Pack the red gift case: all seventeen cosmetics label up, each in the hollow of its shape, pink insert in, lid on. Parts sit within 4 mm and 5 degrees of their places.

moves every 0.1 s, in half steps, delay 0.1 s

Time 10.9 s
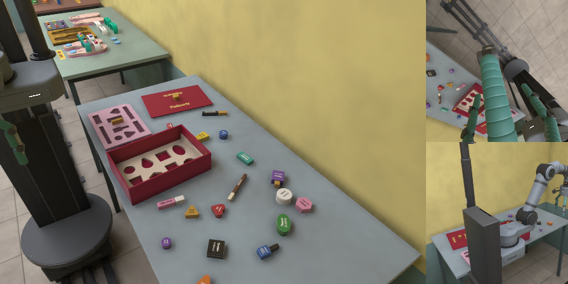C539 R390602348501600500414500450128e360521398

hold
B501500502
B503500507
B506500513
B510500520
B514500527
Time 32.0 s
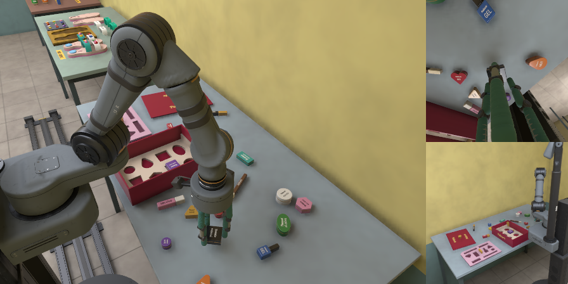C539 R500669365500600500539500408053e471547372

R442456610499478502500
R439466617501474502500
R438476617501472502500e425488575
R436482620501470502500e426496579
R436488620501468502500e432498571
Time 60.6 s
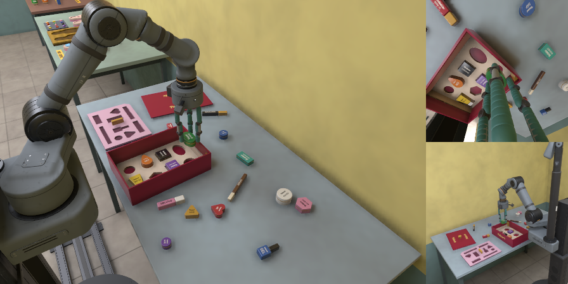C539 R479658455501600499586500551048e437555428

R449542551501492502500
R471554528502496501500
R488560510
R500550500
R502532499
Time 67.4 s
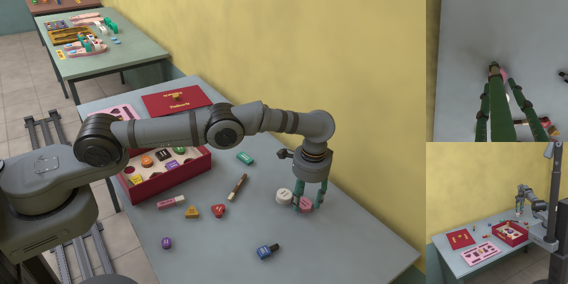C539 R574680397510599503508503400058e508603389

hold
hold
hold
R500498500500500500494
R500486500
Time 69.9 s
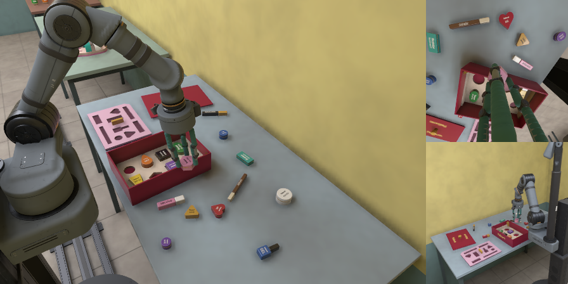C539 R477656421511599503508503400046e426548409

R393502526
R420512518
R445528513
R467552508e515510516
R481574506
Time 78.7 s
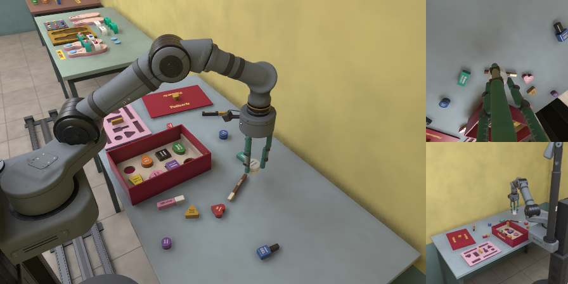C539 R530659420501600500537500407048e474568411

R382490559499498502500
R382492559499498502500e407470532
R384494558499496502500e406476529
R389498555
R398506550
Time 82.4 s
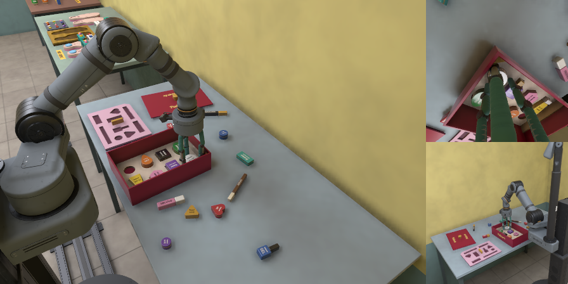C539 R482679446501600500540500408057e442565427

R500452500
R503440503
R506428506
R510438514
R518464524501498502500
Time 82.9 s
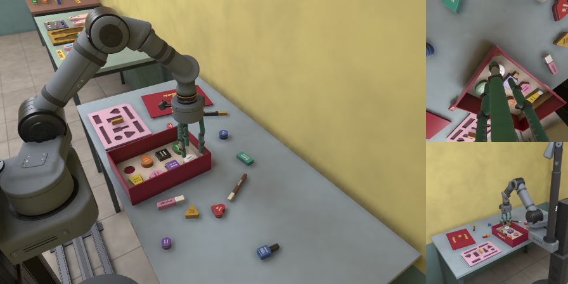C539 R482665446501600500540500408057e438557425

R532490544499496502497
R551500570498494501500e540542542
R566502593500492500494
R574502605500490500500
R578510606502490499500
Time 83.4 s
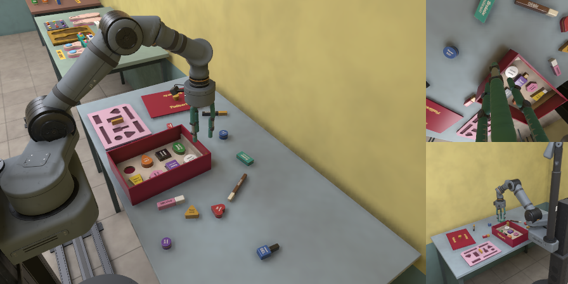C539 R493660461500600499544499410051e446564433

R575520601502492499500
R565530589502492499500
R551548572
R539558551504496499500
R521548527
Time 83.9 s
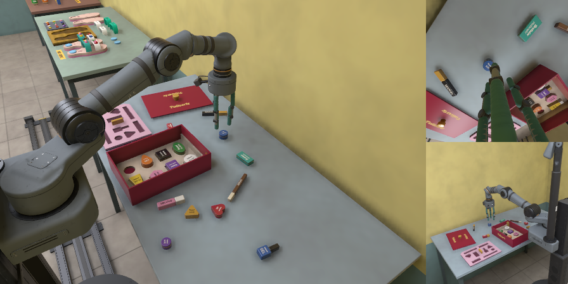C539 R510666485499600498551499414050e468587447

R508530512
R502514506
R503506503
hold
hold
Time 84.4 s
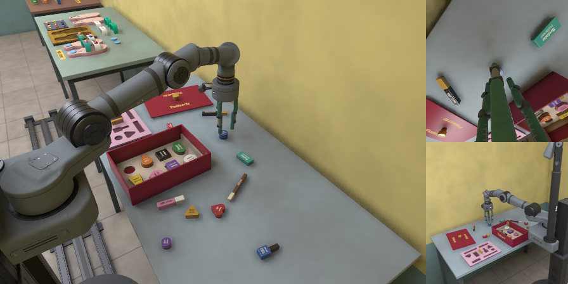C539 R513674489499600499551500414050e471595448

hold
hold
R499510498
R498520499
R498526499
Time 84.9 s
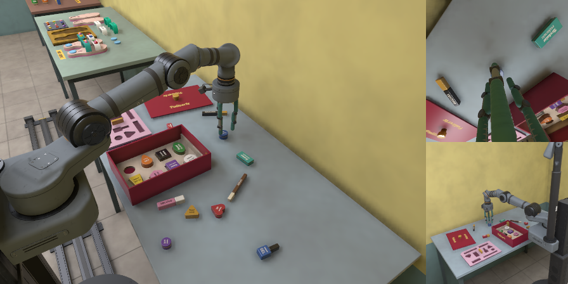C539 R513675488500600500552500414050e471595448

R498526501
R500522500
R502516499501500498482
hold
R498502501500500500500
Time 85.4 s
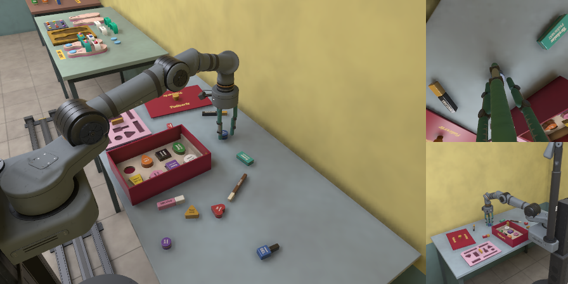C539 R513681488500600500552500414047e470598449

hold
hold
hold
R500498500500500500494
R500488500
R500470500
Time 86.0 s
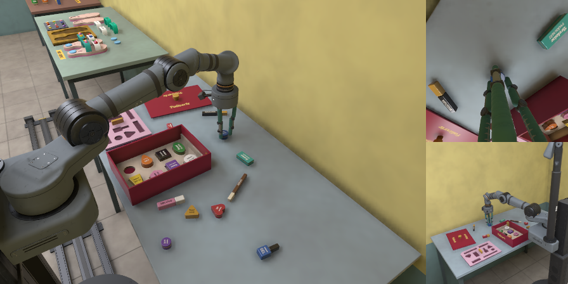C539 R513680488500600500552500414036e470597449

R492442494
R481420487e475442493
R459414475e450418486
R434424462
R411446448498498501500
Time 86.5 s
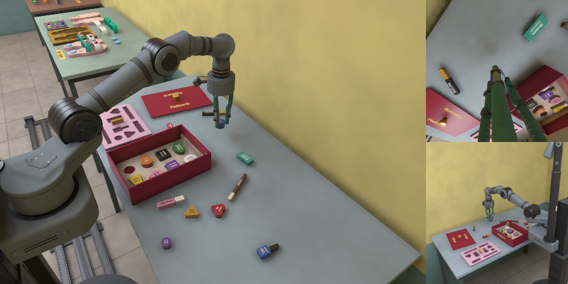C539 R507663485501600501552501414036e464584446

R397466435
R389486430496498501500
R386496428
R386504428497498503500
R387506430497496503500
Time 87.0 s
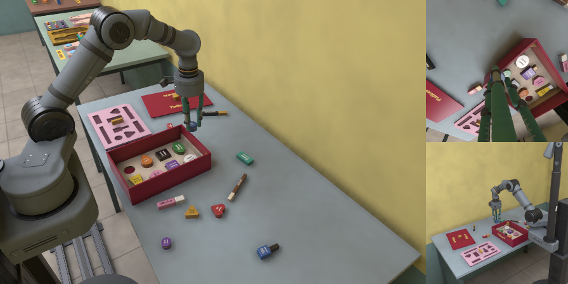C539 R479657468501600501553500415036e438561436

R387508430
R387510430e413468454
R387516430498498501500
R387520430498496501500
R392528433
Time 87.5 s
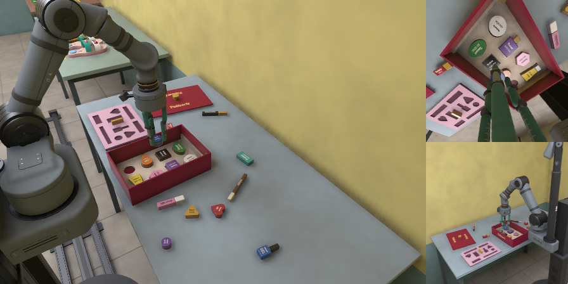C539 R449660450501600501555500417036e414550423

R399538437e453484475
R420546449e479492494
R443550465e500504508
R469542480499498502500e511514515
R487530491e514512512
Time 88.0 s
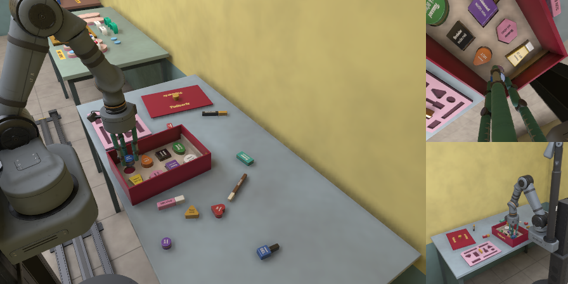C539 R429670437501600500556500417036e404546418

R495516497
hold
hold
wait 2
R502502501
R502506501
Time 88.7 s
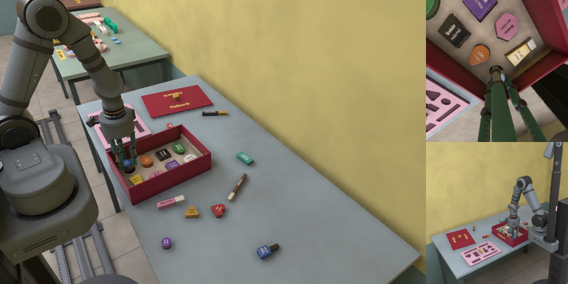C539 R427675436500600500556500417036e406548420

R502508501
R504508501501502498500
R504508501
R500510500
R500510500
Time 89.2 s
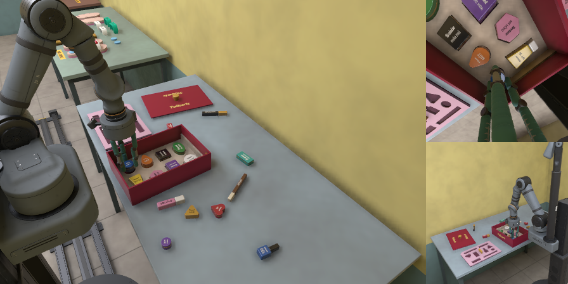C539 R428677437501600500556500417036e408549421

R500510500
R500508500
R500508500
R500506500
R500504500
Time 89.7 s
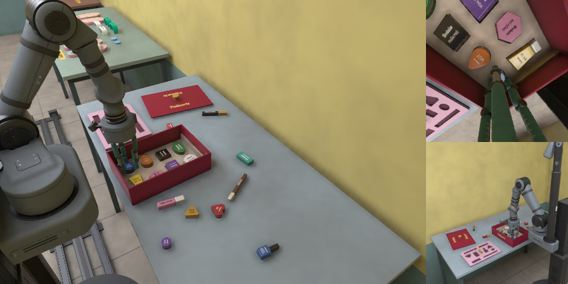C539 R428679437501600500556500417036e409551422

hold
hold
hold
R500500500500500500510
R500500500500500500509
hold
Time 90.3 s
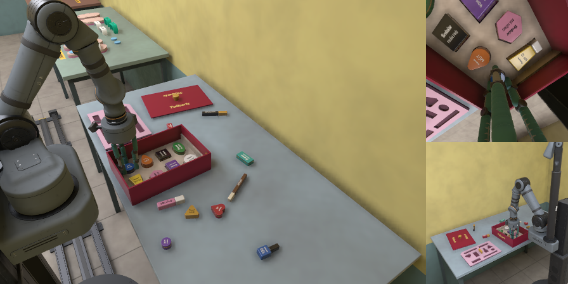C539 R428680437501600500556500417038e410551422

hold
R500492500
R500480500
R499466498
R499454498
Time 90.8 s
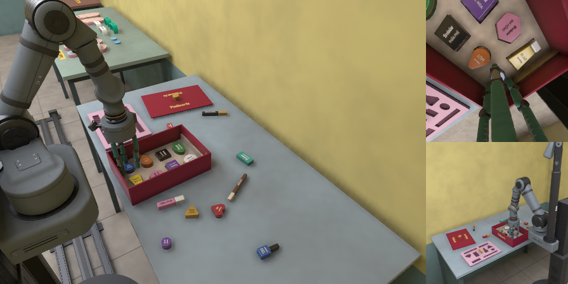C539 R428678437501600501556500417045e408550421

R499438502
R497424511
R490430528
R478454553
R466480581498500501496
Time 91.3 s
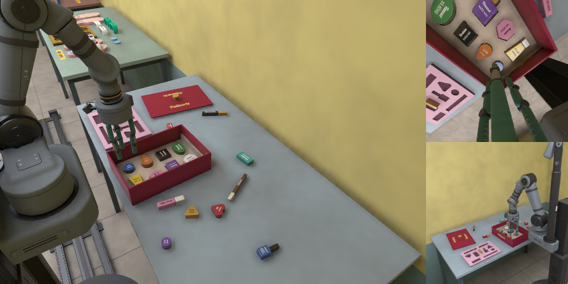C539 R427661439501600501556500417045e398542414

R457496607498502501500
R451504622501502502491
R447506627
R447510627502502501495
R447514629
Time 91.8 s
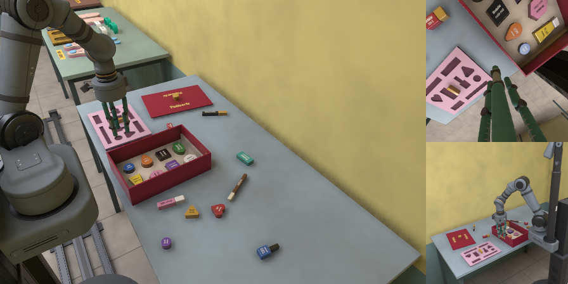C539 R417659464501600499555499416036e394547428

R447518629502502501500
R449524627502502501500
R455534614
R464544593
R476544564
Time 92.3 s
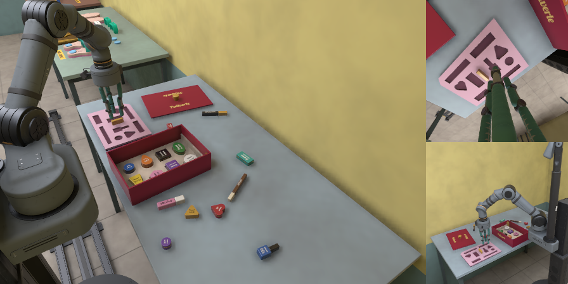C539 R402664500501600498553498415033e391561451

R487536533
R495524512
R499510504
R501504502
hold
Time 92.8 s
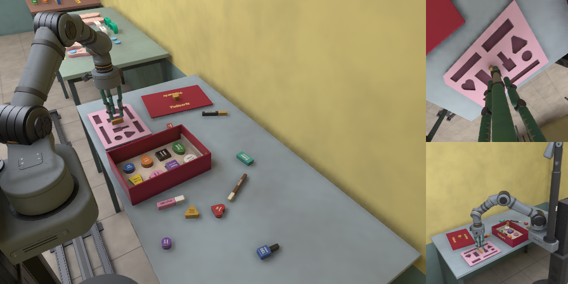C539 R398672508500600499553499415033e391569458

hold
hold
R502512499500502500500
R504524499
R503532497
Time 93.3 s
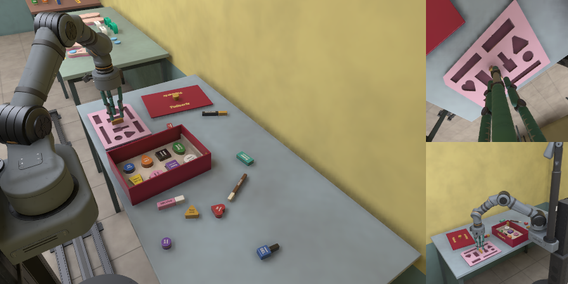C539 R399674508500600500553500415033e391569458

R501530498
R502524499
R501516502500500500479
R500510500
hold
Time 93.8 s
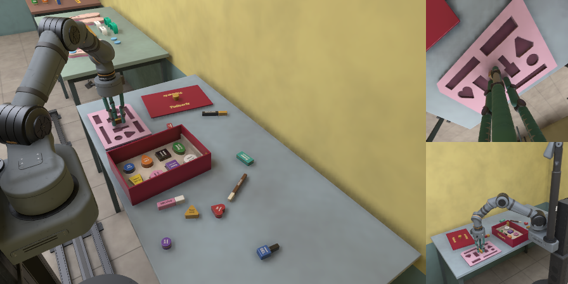C539 R399680508500600500553500415030e391573461

hold
R500498500
hold
R500496500
R500488500
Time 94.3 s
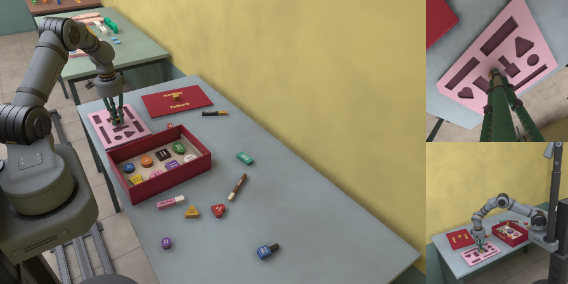C539 R399680508500600500553500415020e391573461

R502472499
R506448494500504500500
R514428483500508500500
R527420465500514500500e507448456
R541424448500524500500e510448445
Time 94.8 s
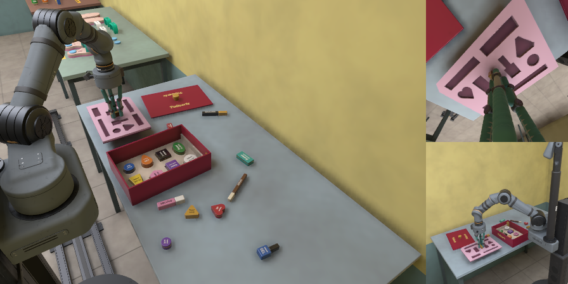C539 R401668506500600500549500413020e392566456

R554438431498536501500
R564452422498546501500
R567470419498554501500
R561480421498556499500
R558490424498556499500
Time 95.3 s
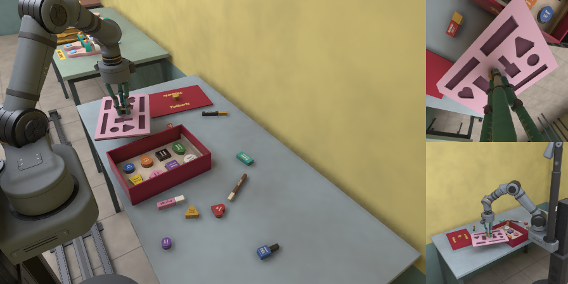C539 R417655487499600501512501401020e396553440

R557494428498556499500
R557498428498558501500
R558500430498558501500
R557500428498556501500
R557500428498556499500
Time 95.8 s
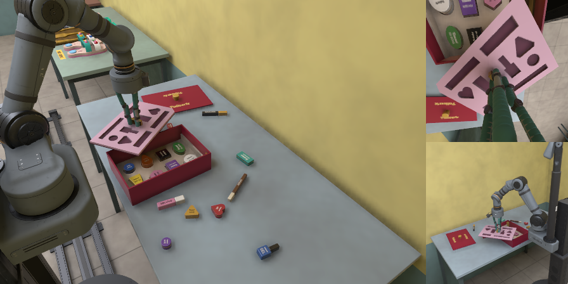C539 R432654467499600501460501408020e402548429

R557502428498552499500
R557504428498548499500
R553504434498540501500
R547506442500532500500e523506478
R539508450499524498500
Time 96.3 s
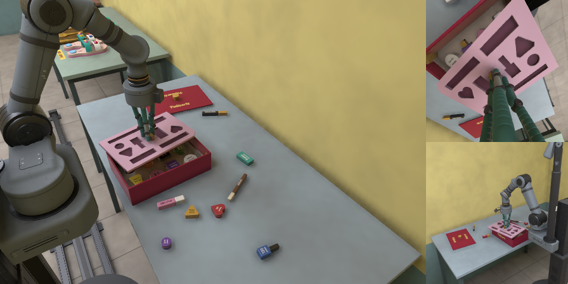C539 R447655448499600500425500434020e409545420

R529510460499518498500
R522510475498510499500
R512510486498504501500
R505506494500502500500
R501502498
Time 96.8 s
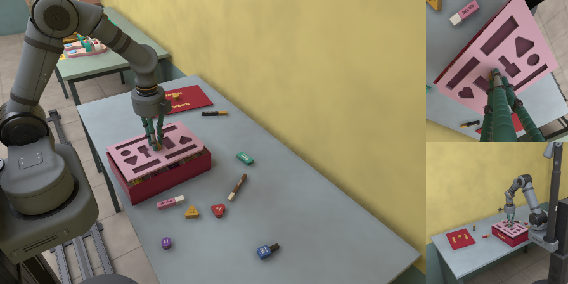C539 R453658441500600500417500444020e413547417

hold
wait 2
R500500500
R500504500
R502506499
R502508499
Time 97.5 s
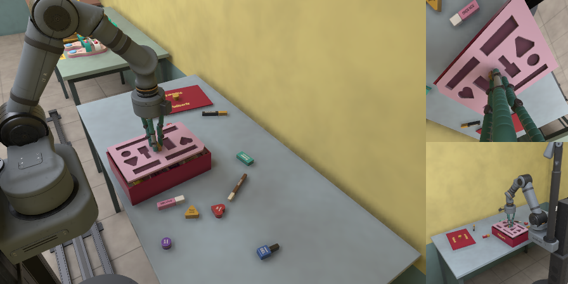C539 R453658440500600500417500444020e414547417

R503508497502502499500
R501510498
R500510500
R500510500
R500510500
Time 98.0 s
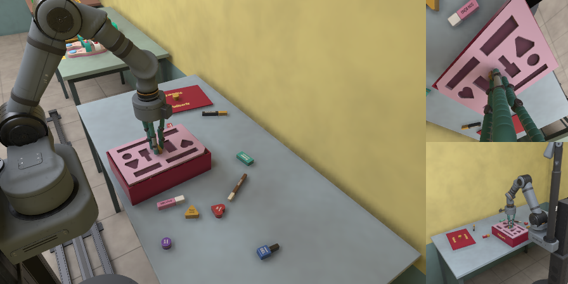C539 R454661440500600501417501445020e415548418

R500510500
R500510500
R500510500
R500510500
R500510500
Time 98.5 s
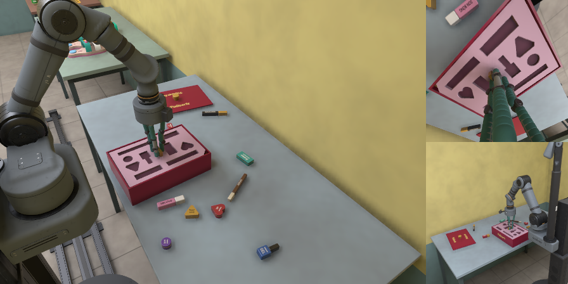C539 R454664440500600501417501445020e417549419

R500510500
R500508500
R499508498
R499510498
R500512500
